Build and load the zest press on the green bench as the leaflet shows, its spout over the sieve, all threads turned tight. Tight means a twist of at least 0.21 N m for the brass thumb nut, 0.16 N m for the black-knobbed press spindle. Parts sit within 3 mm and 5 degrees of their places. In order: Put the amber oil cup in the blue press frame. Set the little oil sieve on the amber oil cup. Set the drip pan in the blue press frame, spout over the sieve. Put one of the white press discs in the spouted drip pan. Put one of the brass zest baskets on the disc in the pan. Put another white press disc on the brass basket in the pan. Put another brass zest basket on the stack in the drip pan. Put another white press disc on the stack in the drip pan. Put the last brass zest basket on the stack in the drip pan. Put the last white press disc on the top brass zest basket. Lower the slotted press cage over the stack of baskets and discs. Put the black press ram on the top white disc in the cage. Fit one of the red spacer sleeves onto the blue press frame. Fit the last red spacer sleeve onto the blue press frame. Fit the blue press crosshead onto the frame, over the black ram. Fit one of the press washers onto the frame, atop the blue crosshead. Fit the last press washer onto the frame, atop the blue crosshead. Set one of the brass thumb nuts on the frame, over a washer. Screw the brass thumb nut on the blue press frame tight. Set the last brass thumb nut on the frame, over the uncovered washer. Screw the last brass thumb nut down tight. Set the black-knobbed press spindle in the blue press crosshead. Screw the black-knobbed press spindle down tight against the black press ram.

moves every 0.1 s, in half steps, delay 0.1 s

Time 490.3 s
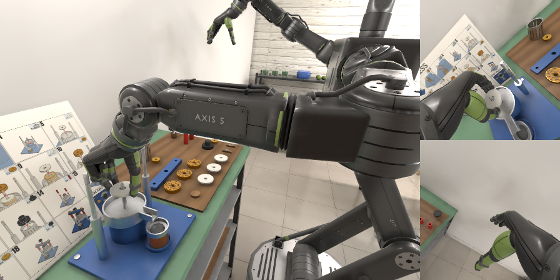C524 R510503520500600500407500537096t515488623i521606624m504606625r487607622l472604602e596487541 L453576342500600499590500456043t515485624i524427626m506427625r490458556l478459551e545524305

L504538500
L503524502
L502510501
hold
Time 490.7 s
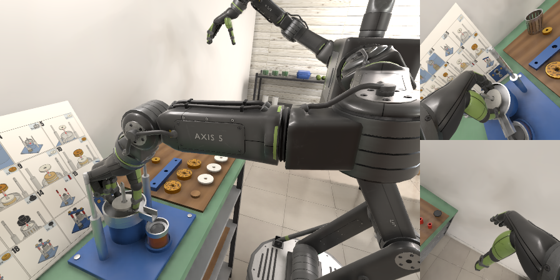C524 R509503520500600500407501537096t515488623i521606624m504606625r487607622l472604602e596487541 L453582342500600499590500455043t515485624i524427626m506427625r490458556l478459551e545525305

hold
hold
Lt500493499i500504499m500504499
Lt501500500i500500501m500501500
Lt500502500i500498500m500498500
